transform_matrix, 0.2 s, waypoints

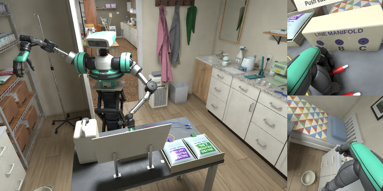R 483 -375 1366, 0 0 -100, 100 0 0, 96, tips 15 -12 123, 21 106 124, 4 106 125, -13 107 122, -28 104 102. L 517 300 798, 25 -21 -95, -62 -78 1, 14, tips 18 -26 107, 18 -68 108, 6 -44 74, -10 -40 66, -22 -39 60. Base. Camera 1503 498 1754, -88 -9 -46, -9 100 -2
right matrix: -0.002 1.000 -0.002 0.483 1.000 0.002 0.001 -0.375 0.001 -0.002 -1.000 1.366; gripper: 0.096; thumb: 0.015 -0.012 0.123; index: 0.021 0.106 0.124; middle: 0.004 0.106 0.125; ring: -0.013 0.107 0.122; little: -0.028 0.104 0.102
left matrix: 0.741 -0.625 0.247 0.517 -0.590 -0.781 -0.206 0.300 0.321 0.007 -0.947 0.798; gripper: 0.014; thumb: 0.018 -0.026 0.107; index: 0.018 -0.068 0.108; middle: 0.006 -0.044 0.074; ring: -0.010 -0.040 0.066; little: -0.022 -0.039 0.060
base: 0.000 0.000 0.000

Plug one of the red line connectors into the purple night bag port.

right matrix: -0.002 1.000 -0.003 0.484 1.000 0.002 0.002 -0.375 0.002 -0.003 -1.000 1.366
left matrix: 0.739 -0.625 0.251 0.519 -0.591 -0.781 -0.202 0.301 0.322 0.001 -0.947 0.791; middle: 0.006 -0.044 0.075; little: -0.021 -0.039 0.060
